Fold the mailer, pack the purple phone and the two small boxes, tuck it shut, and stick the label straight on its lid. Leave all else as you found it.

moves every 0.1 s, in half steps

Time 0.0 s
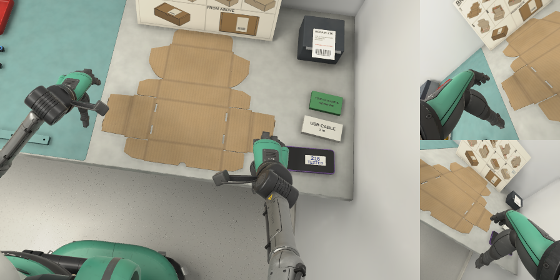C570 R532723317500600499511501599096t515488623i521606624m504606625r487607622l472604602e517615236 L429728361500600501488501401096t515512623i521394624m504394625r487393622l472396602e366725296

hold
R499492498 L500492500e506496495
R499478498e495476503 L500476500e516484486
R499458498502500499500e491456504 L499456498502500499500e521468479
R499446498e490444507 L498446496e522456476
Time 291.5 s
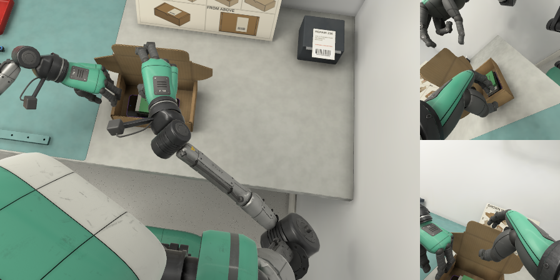C570 R464694366462571559507438578064t515507624i524586625m506586625r490540566l478539560e546710272 L437735365521598501403521509028t515475625i523432626m506432625r490459566l478461559e357693301

R502464565524490513500e505488520 L513502500
R507488585512494507500 L504502500
R507500565506498504500 L500500500
hold
hold
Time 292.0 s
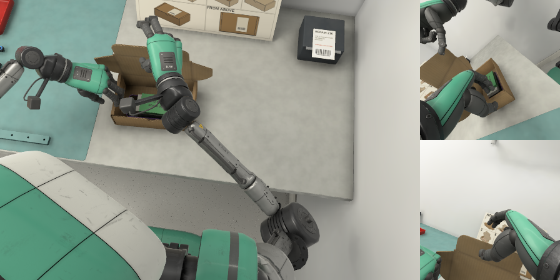C570 R465691379456563564507431572064t515507624i524586625m506586625r490540566l478539560e546707277 L438735365521598501403521509028t515475625i523432626m506432625r490459566l478461559e358694301

hold
hold
R499510503t500503500i500498500m500497500 L502514499
R498522505t500509500i500492500m500492500 L504528500
R501528506498500501500t500512500i500488500m500488500 L508536498
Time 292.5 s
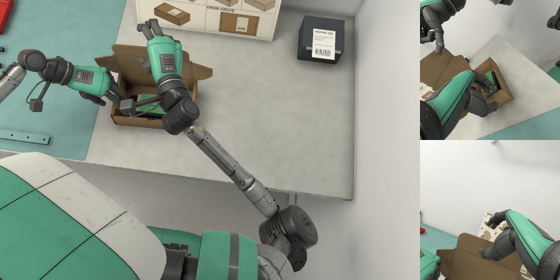C570 R465694380456563564507431572053t515513624i524581626m506580625r490540566l478539560e545708277 L439739365521598501403521509028t515475625i523432626m506432625r490459566l478461559e358694301

R500526504t500511500i500488500m500488500 L508532498
R500524504t500510500i500488500m500489500 L508532498
R500524504t500509500i500494500m500496500 L506530499
R501516502t500503500i500496500m500496500 L504520498
Rt500503500 L502508499
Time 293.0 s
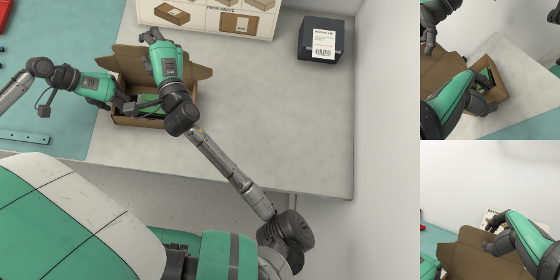C570 R465699381456563564507432573027t515525624i524567626m506568625r490540566l478539560e544710275 L440745365521598501403521509028t515475625i523432626m506432625r490459566l478461559e361697301

R500500500t500505498i499495499m500496499
Rt500501500i500499500m500499500
Rt500505499i499497499m500498500
Rt500499501i500499500m500499501 Lt500494500i500506500m500505500
R500504500t500503500i500496500m500496500
Rm500496500 Lt500494499i500507499m500505500
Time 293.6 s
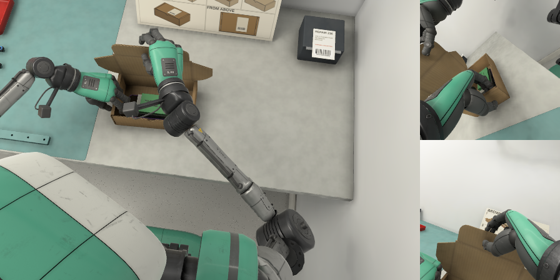C570 R465700381456563564507432573019t515529624i524563625m506564625r490540566l478539560e543710275 L440745365521598501403521509019t515470625i523436626m506435625r490459566l478461559e361697301

R500504500t500504500i500496500m500495500 Lt500495499i500507499m500505500
Ri500496500m500496500 Lt500496500i500506500m500505500
Rt499503500i500496500m500495500 Li500504500m500505500
Rt499503500i500496500m500495500 Lt500497500i500499500m500505500
Rt500504500i500501500m500495500 Lt500496500m500505500
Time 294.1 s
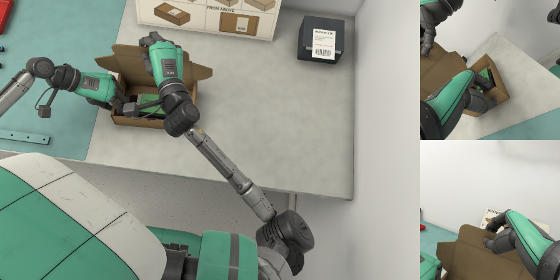C570 R465700381456563564507432573008t515534624i524558626m506556625r490540566l478539560e543710274 L441745365521598501403521509008t515465624i524442626m506442626r490459566l478461559e361697301

Rt500504500i500501500m500495500 Lt500494498i499505498m500503498
Rt500501500i500498500m500497500 Lt502481493i498512496m499509495r500500498l500500498
Rt501513495i498491497m499495496r500501499l500500499 Lt504469485i497518493m499516491r500500497l501500497
Rt503526488i497484494m499489493r500500497l501500497 Lt505466482i496519492m499518490r500500497
Rt505533482i496481491m499485490r500500497 Lr500500497l501499497
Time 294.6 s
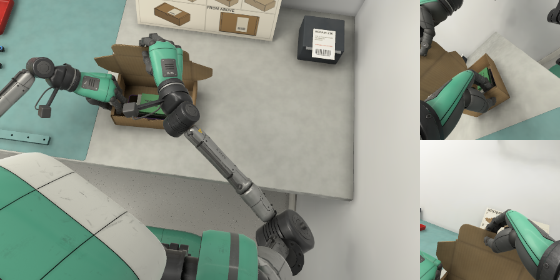C570 R465700381456563564507432573000t515539623i523556625m506551624r490541564l479539558e543710274 L440745365521598501403521509004t515462624i522444625m506443625r490460563l479461557e361697301

R501500502500500500500i497483492r500500497l501501497 Lr500500497
Rt504531483i498483492r500500497 Li501519492r500500497l500500498
Rl501501498e506496504 Lt509466482r500500497l500500498
R500498500r500500497l500500498e519484511 L500500500500500500500
Rt501524489i496487495m501490495l500500498e529470519 Lr500499497l500499498
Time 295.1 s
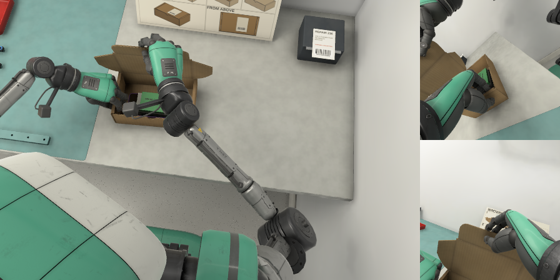C570 R465700381456564563507432573000t516540623i525555625m504550623r490541560l479540555e545709276 L440745365521598501403521509003t511462623i516444625m500444625r490460559l479460553e361697301

Rr500501497l500500498e535462523
R502498499503500501500t500521491i496488495m500491495l500501498e532466520
R501502497515500499500r500501498l500501498e512496497 Lt508467482i503520491r499499499l500499499
R500506496530500499500t501523489m499490494r500501498
R500508496537500498500t501527487i497485493m500488493l500501499
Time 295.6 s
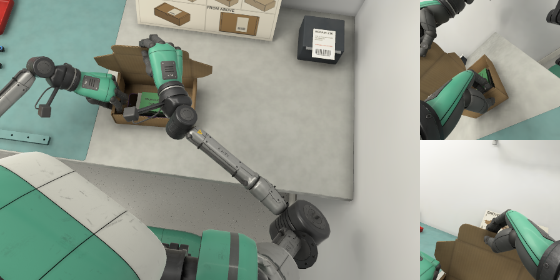C570 R465700381457558569507425566000t516540623i523556625m506551624r490542557l479541551e549705277 L441745365521598501403521510003t513462623i522444625m500444625r490458556l478458551e361697301

R500508496534500497500t501529485i497483492m499487492r499501499 Lt506467483i498519491r500499499
R501510497531500496500t501531484i496481491m500486491e458544453
R502512499531500496500e458538458
R503512507528500498500r500501500e458530471
R501514517521500499500e462522485
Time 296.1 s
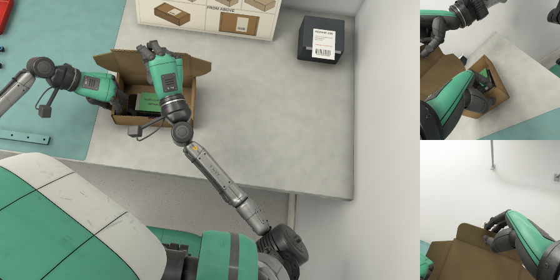C570 R465702381458539582505411545000t519540623i529555625m505550624r490543556l478542551e540715267 L441745365521598501403521509003t515463624i528445625m501445624r490457556l478458551e361697301

R503516521514500498500e475510499
R503518516510500498500e490502507 Lt502466483i492519491m504517490
R503524512510500498500t497530484m500487492e506494513
R502532508511498499500e515490517
R503538507508498498500i490481491m500485491e515486517 Lm499516491
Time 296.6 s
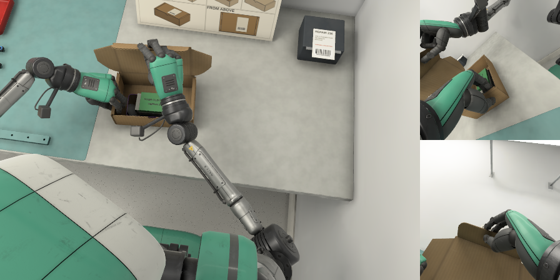C570 R465704384459531586504407535000t519541623i529555625m505551624r490543556l478542551e537716268 L440745364521598501403521509003t514462623i521443625m506444625r490457556l478458551e361697301

R503540507504498498500e514488516
R503538507504498498500 Lt504467483m497515492
R505536506504500498500
R505532506i492486492m500483489
R505530506
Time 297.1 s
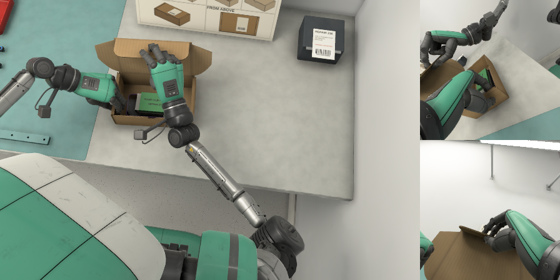C570 R465711385458526587503404529000t516540623i527550623m505554625r490543556l478542551e539714272 L440745364521598501403521509003t514462623i521444625m510444625r490457556l478458551e361697301

R506524504
R506518499
R503502483491500500500
R502488466487500500500 Lt505467483m496516491
R498480450481498502500
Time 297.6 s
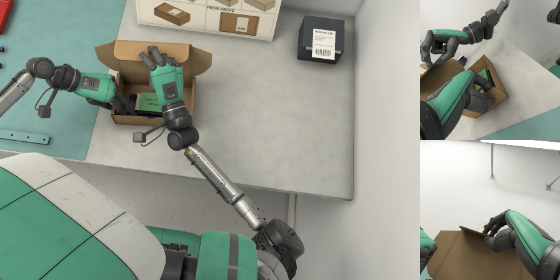C570 R464710382459528587503405532000t515540623i527550623m505555624r490543556l478542551e539715269 L440745364521598501403521509003t513462623i521444625m508444625r490457556l478458551e361697301

R498480445481498502500
R500488462487500500500e482520444
R501494484e486512471
R501498497498500501500e494504492
Rt501532483i493486493m499484491
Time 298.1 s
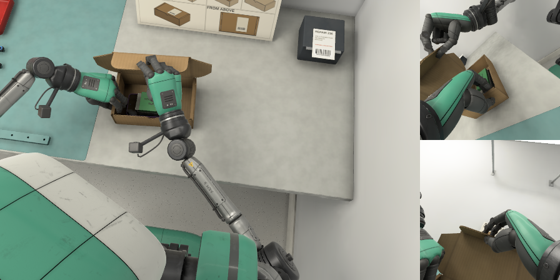C570 R464707374458535584504409540000t515539623i527550623m505552624r490543556l478542551e536719258 L440746365521598501403521509003t512462623i520444625m506444625r490457556l478458551e361697301

hold
Rt501528485i496488494m499486492 Lt507467483m499517490
Rt502531483i500488495m498485492
R503502501t501517493i500494498m499492497 Lt504482494i500511496m500509496
Rt499500500i497500500m501500500 Lt501500500i501500500m501500500
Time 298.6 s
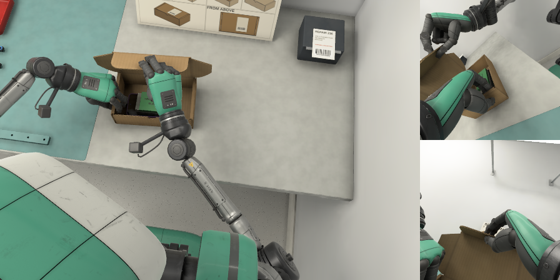C570 R464707374458535584504409540000t515540623i523552624m507553625r490543556l478542551e536719258 L440745365521598501403521509004t512463623i521444625m505444625r490457556l478458551e361697301

Rt500499500i497500499m500500499 Lt500501500i500499500m501499500
Rt499499499i498501499m500501499 Lt500501500i499499500m500499500
Rt500499499i499502499m500501499 Lt500501499i499498499m500498499
Rt500498500i500502500m500502500 Lt500502499i499498499m500498499
Rt500491501i501511502m500511501r500498503l500499503 Lt501509500i501491500m500491500r500500503l501502502
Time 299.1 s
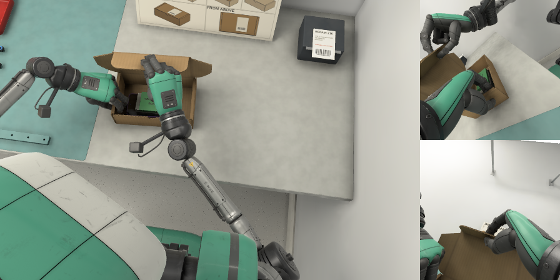C570 R464708374458535583504409541003t514537623i520555623m507556624r490543556l478542551e537719258 L440745365521598501403521509010t512465623i520440625m506440625r490457556l478458551e361697301

Rt500490501i502516502m500514501r500497504 Lt502508501i502492500r500501504l501502503
Ri502515501m499510500r500498506l501498506 Li503495500r500502507l500502506
Ri502505500m499503500l500499504
Rt501498500i502498500l500500503 Lt501501500r500500503l500500503
Rm500498500r500500502l500500502 Lr500500502l501500502
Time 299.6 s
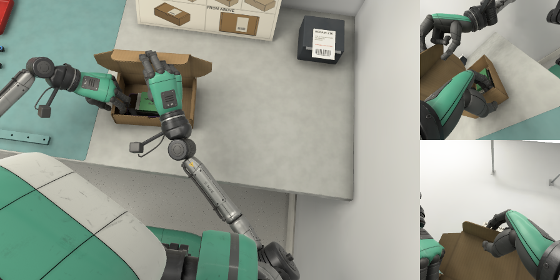C570 R464708374458535583504409541027t515527624i523569625m506569625r490540563l478540557e537719258 L440745365521598501403521509026t514473624i523433625m506432625r490459563l478461558e361697301

Rr500500502 Lr500500502
Ri500498500m500499500r500500502 Ll500500502
R507488486497502499500r500500502l501500501 L495478503497496499500r500500502l500500501
R521466459492504502500i500498500e507504455 L484440508493490499500
R539454453484510503500l500499501e535490461 L475424512488482497500
R553464471475514503500i501500500 L471444509484472494500
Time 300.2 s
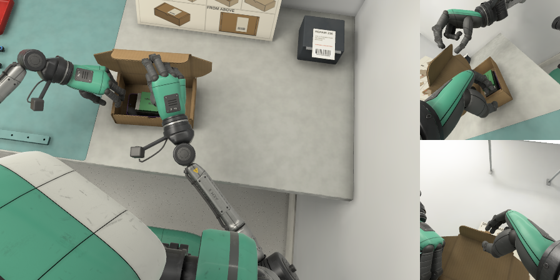C570 R469702369460539583507411545026t515526624i524567625m506567625r490540566l479540559e539718252 L438736366522598498402522502026t515474624i523433625m506432625r490459566l479461559e358694301

R557482495468518502500i500501500 L472470507483466492500
R561492507464518504500 L471482509483464492500
R561492507464520504500 L471482509483464492500
R560490505464520504500 L472482507483464492500e467480478
R560490505464520504500 L471480505484466494500
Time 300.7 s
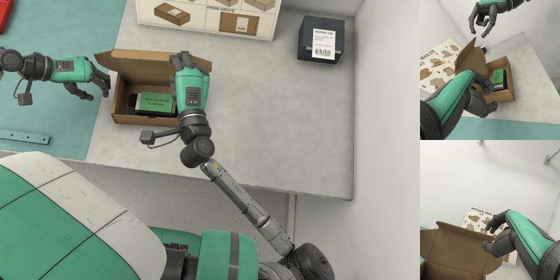C570 R484700368471561574518428567026t515526624i524567625m506567625r490540566l478539560e553710258 L431730368530595492408526469026t515474624i523433625m506432625r490459566l479461559e351691296

R561492507464518504500 L471482505484466494500
R559500512465512510500e532466525 L472480507483464492500
R556510520467506518500 L472482507483464492500
R552520526470500525500 L472480507485464492500
R549524528473496531500 L472482507485464492500
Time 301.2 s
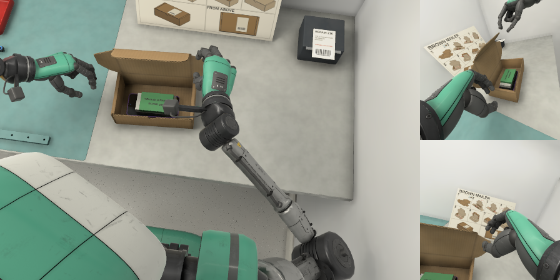C570 R497701371470576557530450581026t515526624i524568625m506567625r490540566l478539560e561702262 L425726369537592488422525443026t515474624i523433625m506432625r490459566l479461559e343685290

R548524531475496532500 L478480510487464491500
R548524531474496530500 L487484515487464491500
R546526531474496530500 L494484520488464488500
R548526531473496531500 L495484522490464487500
R532528529478504528500 L498484523491464486500
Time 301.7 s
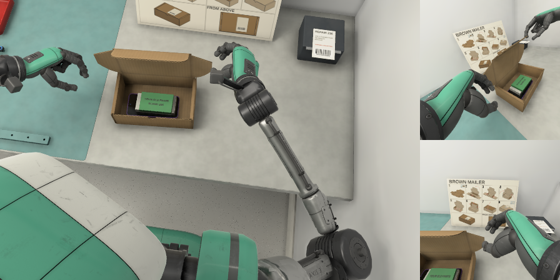C570 R509709378446576536536482591026t515526624i524568625m506567625r490540566l478539560e566695264 L421721373550586492449522417026t515474624i523433625m506432625r490459566l479461559e339681286

R502532523484516523500 L498484523490464489500
R480532514492518515500 L499486521490464489500
R485518505496512506500 L497484521490462489500
R495504503 L499486521490462487500
L500484522490462487500
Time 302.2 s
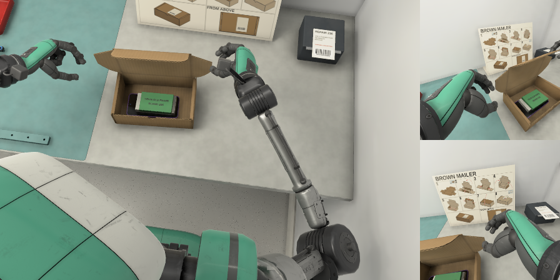C570 R508714382441572536546493589026t515526624i524568625m506567625r490540566l478539560e562699267 L421717379559581503480518404026t515474624i523433625m506432625r490459566l479461559e338678286

L500484522490464487500
L499484521490462487500
L499486521490462487500
L500486522490462487500
L511494519492462488500
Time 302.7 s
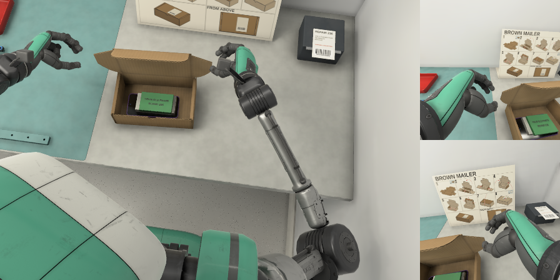C570 R508714382441572536546493589026t515526624i524568625m506567625r490540566l478539560e562699267 L421713385565574516513509401026t515474624i523433625m506432625r490459566l479461559e341684286

L530508512494462492500
L534514506497468495500
L521508503
hold
hold
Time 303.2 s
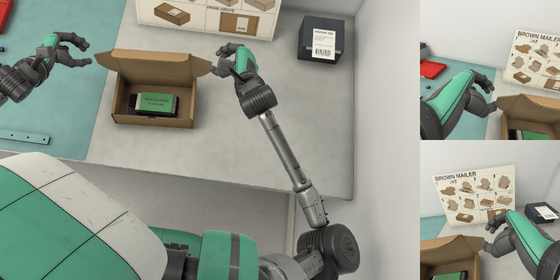C570 R508714382441572536546493589026t515526624i524568625m506567625r490540566l478539560e562699267 L426715387564572527533506406026t515474624i523433625m506432625r490459566l479461559e348695286

L499500498500500500500
hold
hold
R490506502498500501500 L512506501
R478514506497498499500 L523512502498500501500
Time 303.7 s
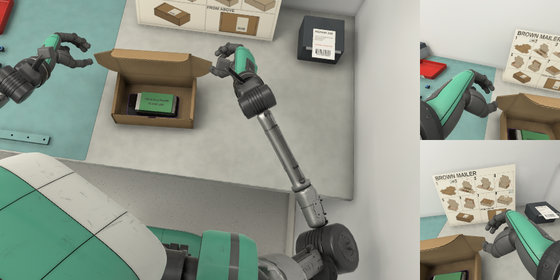C570 R507715382441572536546494589026t515526624i524568625m506567625r490540566l478539560e562699267 L428715387564572527533506406026t515474624i523433625m506432625r490459566l479461559e349695286

R469518508497498499500 L530518503
R471518509497500499500e484508517 L531518505496500502500
R470518507498500501500 L531516505
R472516507498500501500 L529514504497502499500
R482510504 L518510500
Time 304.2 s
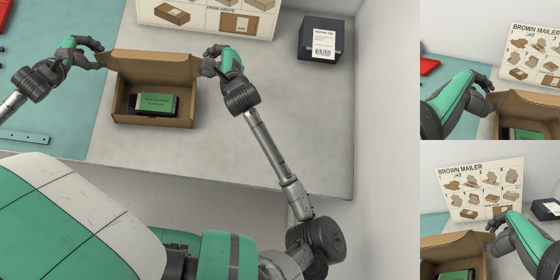C570 R500719384441573534545496589026t515526624i524568625m506567625r490540566l478539560e557702271 L435720388564573525532504405026t515474624i523433625m506432625r490459566l479461559e355700290

hold
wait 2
R500500500
Rt500503500i500495500m500496500 Lt500496501i501504501m500505500
hold
Rt500503500i500495500m500495500 Lt500496500i500505500m500505500
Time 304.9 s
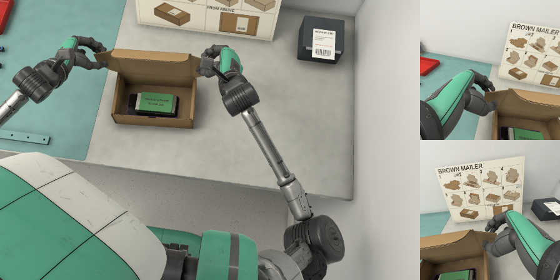C570 R499720384441573534545496589021t515528624i524564625m506564625r490540566l478539560e556703271 L435720388564573525532504405020t515471625i524436626m506436626r490459566l479461559e356700290

Rt500503500i500495500m500495500 Lt500494500i500508500m500505500
Ri500495500m500495500 Lm500505500
Rt500503501i500495500m500495500 Lt500495500i500507500m500505500
Rt500503501i500495500m500495500 Lt500494500i500508499m500506500
Rt500504500i500494500m500495500 Lt500494500m500506500
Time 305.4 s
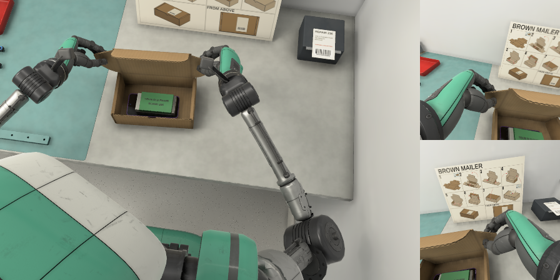C570 R499720384441573534545496589009t516532625i524556626m506557625r490540566l478539560e556703271 L435720388564573525532504405004t515464625i524446626m506443626r490459566l479461559e356700290

Rt499506500i500494500m500495500 Lt500494499m500506499
Rt499506500m500499500 Lt501492497i498504499m500504498r500500499
Rt500505500m500501500 Lt503478491i497510496m499510494r500500497l500500498
Rt501507497i499496498m500495497 Lt505466482i495516492m499516490l501500497
Rt502520491i497489495m499487494r500500497l501501498 Lt505464480i495518491m499517489r500500497
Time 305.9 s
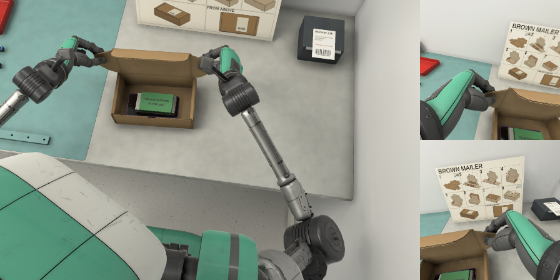C570 R499720384441573534545496589000t515538625i524551626m507555626r490540566l478539560e556703271 L435720388564573525532504405000t515460624i524450625m505446625r490459564l479461558e356700290

Rt504532483i495483492m498481490 Li494518491m500518489r500500497l501499497
Rt505535481i495483491m498482489r500500497l501501497 Lr500500497
Ri495483491r500500497 Lr500500497l500500498
Rr500500497l500500498 Lr500500497l500500498
Rr500500497l500500498
Ri496482491r500500497l500500498 Lr500499497l500499498
L499498498500498500500
